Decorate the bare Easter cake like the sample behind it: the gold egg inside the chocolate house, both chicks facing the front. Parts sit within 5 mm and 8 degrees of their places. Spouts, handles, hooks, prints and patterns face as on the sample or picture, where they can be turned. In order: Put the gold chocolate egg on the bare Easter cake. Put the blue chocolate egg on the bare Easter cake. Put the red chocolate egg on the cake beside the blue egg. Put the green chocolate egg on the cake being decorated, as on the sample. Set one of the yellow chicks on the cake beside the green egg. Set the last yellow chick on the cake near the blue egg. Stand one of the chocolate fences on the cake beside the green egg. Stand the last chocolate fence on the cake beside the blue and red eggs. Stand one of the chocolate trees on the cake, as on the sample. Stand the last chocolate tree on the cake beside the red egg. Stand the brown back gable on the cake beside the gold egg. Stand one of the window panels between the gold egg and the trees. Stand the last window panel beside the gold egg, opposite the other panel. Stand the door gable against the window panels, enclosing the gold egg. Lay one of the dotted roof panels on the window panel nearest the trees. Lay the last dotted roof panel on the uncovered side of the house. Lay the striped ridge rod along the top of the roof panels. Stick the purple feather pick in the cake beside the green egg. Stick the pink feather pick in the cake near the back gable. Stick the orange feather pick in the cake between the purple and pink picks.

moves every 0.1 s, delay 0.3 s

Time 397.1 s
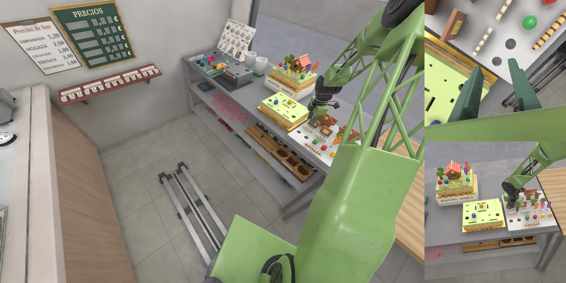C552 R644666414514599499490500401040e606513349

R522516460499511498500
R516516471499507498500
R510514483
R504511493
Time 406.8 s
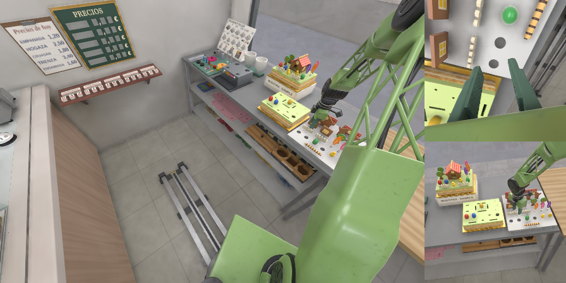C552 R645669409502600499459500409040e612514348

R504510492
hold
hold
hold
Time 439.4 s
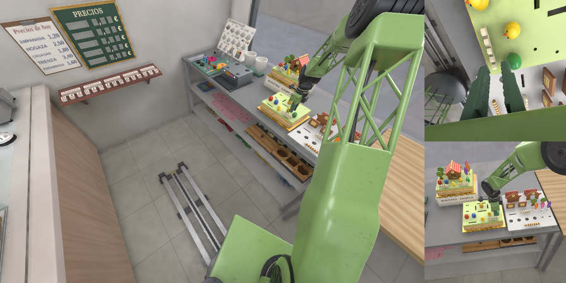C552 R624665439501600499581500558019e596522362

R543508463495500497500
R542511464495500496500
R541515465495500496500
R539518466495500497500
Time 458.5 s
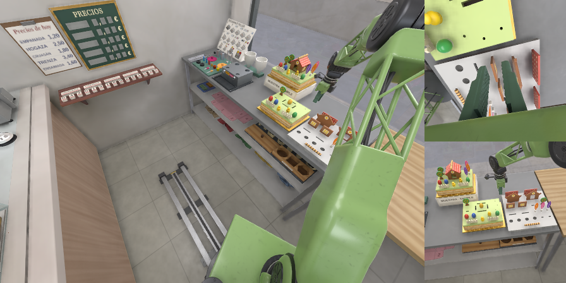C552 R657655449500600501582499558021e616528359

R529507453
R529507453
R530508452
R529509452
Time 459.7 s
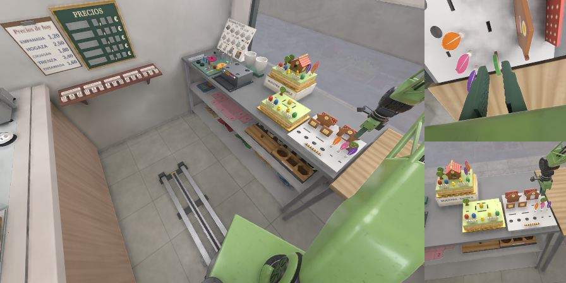C552 R696667387500600500582500558021e643517330

hold
hold
R500506501
R500513500
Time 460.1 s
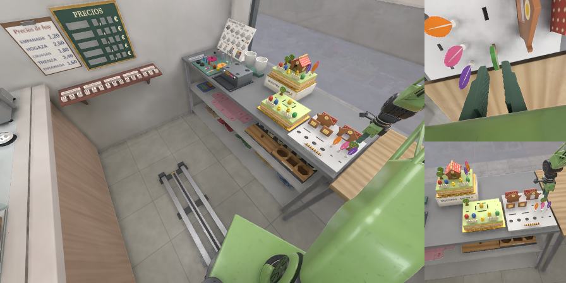C552 R698670383500600500582500557021e645519329

R500522500
R500526500
R500523501
R500515500
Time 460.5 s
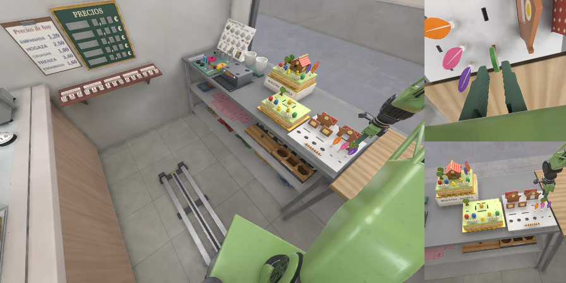C552 R698673384500600500582500557021e646520330

hold
R500502500
R500500500500500500486
R500500500
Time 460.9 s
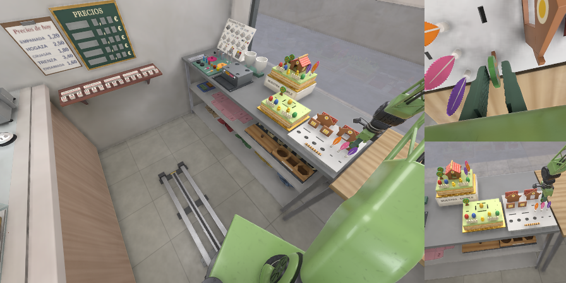C552 R698682384500600500582500557021e649526334

hold
hold
R500499500500500500497
R500494500
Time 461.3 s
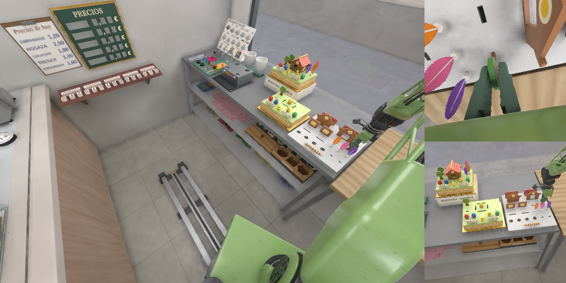C552 R698682384500600500582500557013e650526334

R500487500
R499480502
R496475505
R490472513
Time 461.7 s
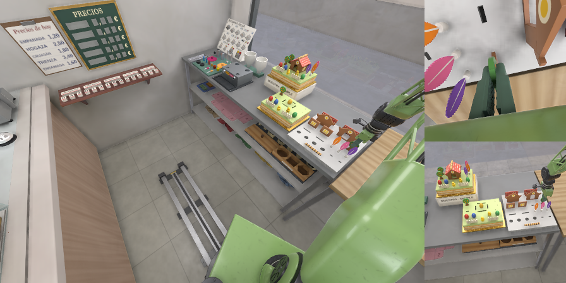C552 R697681384500600500582500557006e649526333

R483471522
R475474532
R470477539
R468480542
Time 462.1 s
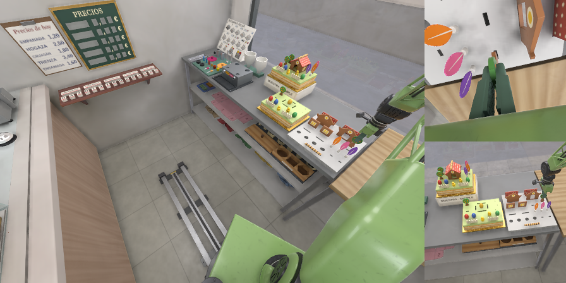C552 R696671386500600500582500557006e644520331

R467484543
R467486544500499500500
R466488544
R466490545
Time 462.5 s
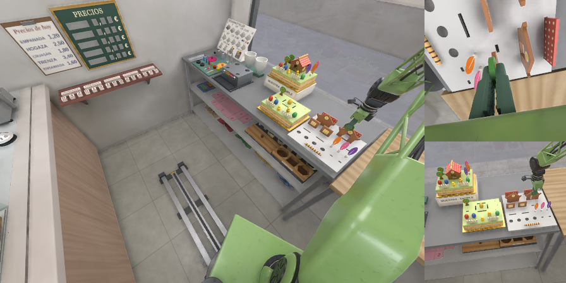C552 R683661402500600500582500557006e633516337

R466491545
R466493545
R466494545
R466495545
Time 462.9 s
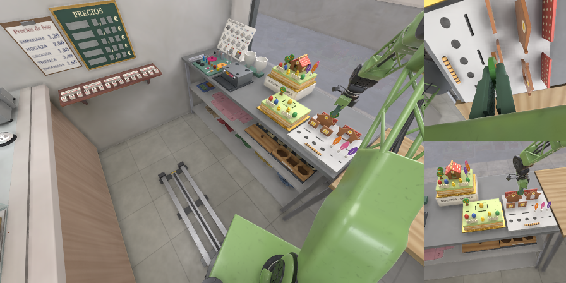C552 R669655421500600500582500558006e622518346

R466496545
R465497545
R465499545
R466501545
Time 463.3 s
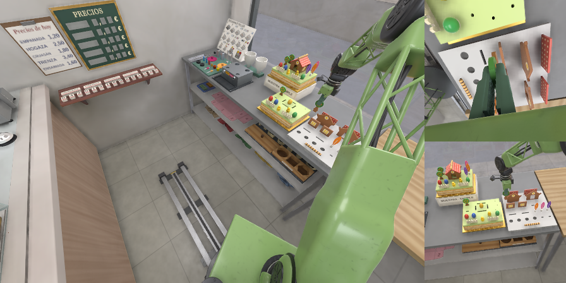C552 R656653438500600500582500558006e613522356

R466501545
R465503545
R466506545
R467510545
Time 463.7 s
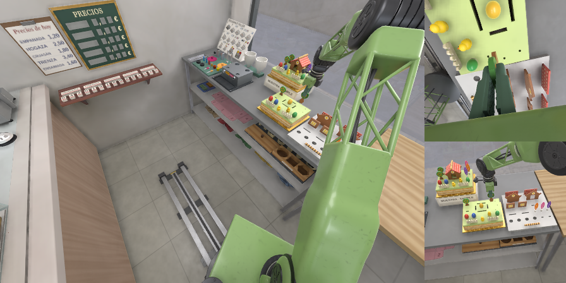C552 R639652460500600499582500558006e604531366

R467513543
R472517536501499500500
R479519527
R488518516
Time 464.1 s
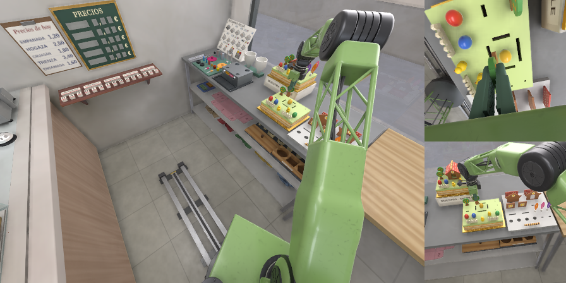C552 R626653477500600499582500558006e595544378

R494516508
R499508502
hold
hold
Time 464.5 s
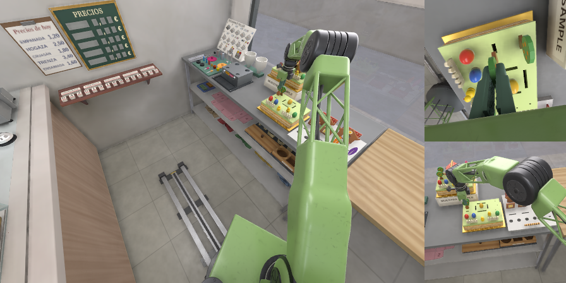C552 R615661491500600500581500559006e590556387

R500500500
hold
hold
R500504500
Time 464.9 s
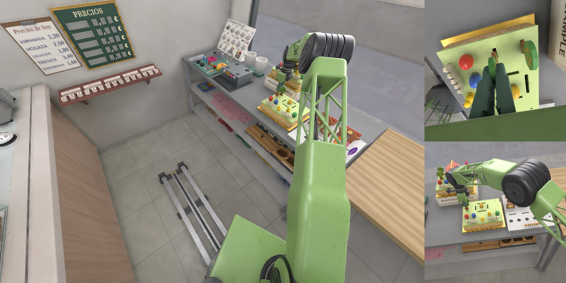C552 R614664492500600500581500559006e590558387

R500509501
R500510501
R500507500
R500507500
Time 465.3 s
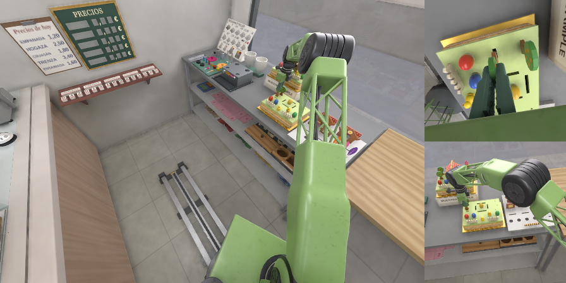C552 R614664492500600500581500559006e590558388

R500509500
R500510500
R500509500
hold
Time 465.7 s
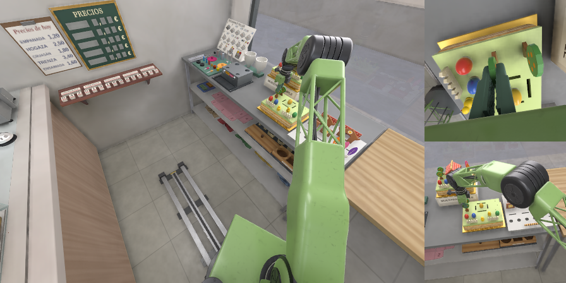C552 R614668493500600500581500559006e590560389

R500504500
hold
hold
R501501500
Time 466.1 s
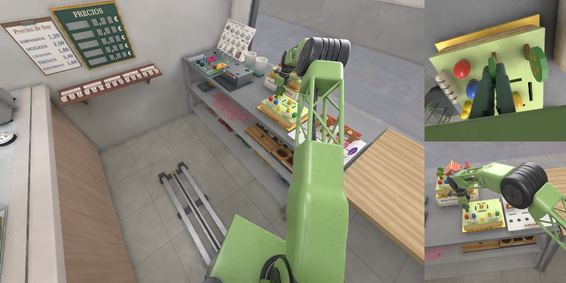C552 R614671493500600500581500559006e590561389

R501500500500500500508
R500500500
R500500500
hold
R500498500
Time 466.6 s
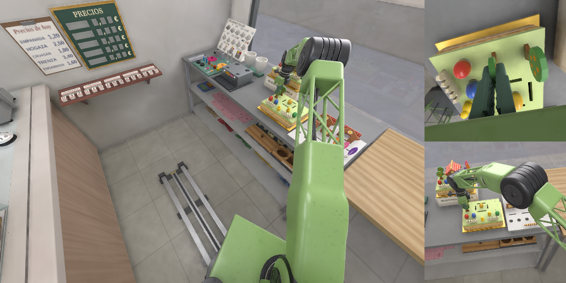C552 R614670492500600500581500559009e590561389

R500493500
R500486500
R501476500
R502471499500500500507
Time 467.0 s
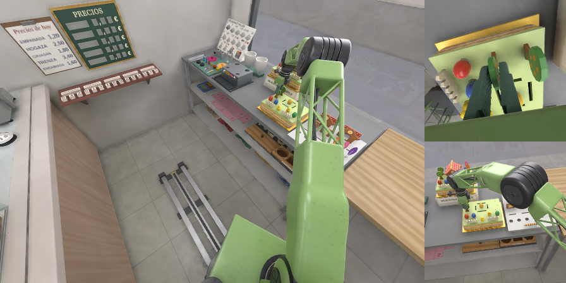C552 R614670492500600500581500559014e590561389

R508473493
R515480486
R527484477
R535487469
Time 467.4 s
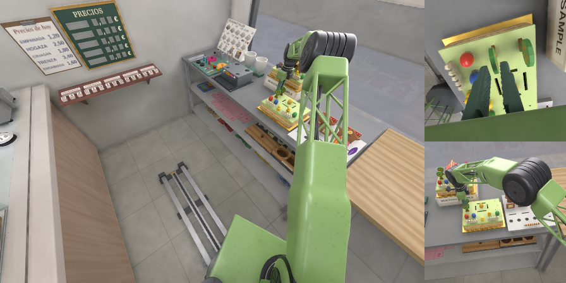C552 R615659492500600501581500559021e590557387

R541491464
R542496464499501500500
R542498463
R543501463
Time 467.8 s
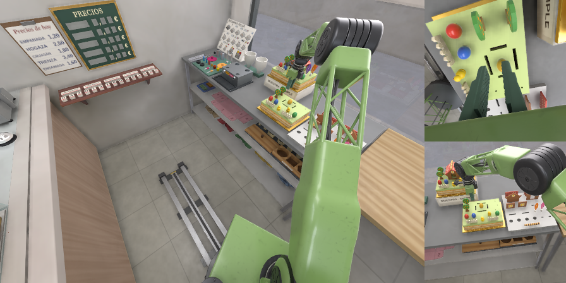C552 R625654483500600501581500559021e596546380

R543502463
R543504463
R542506463
R542507463
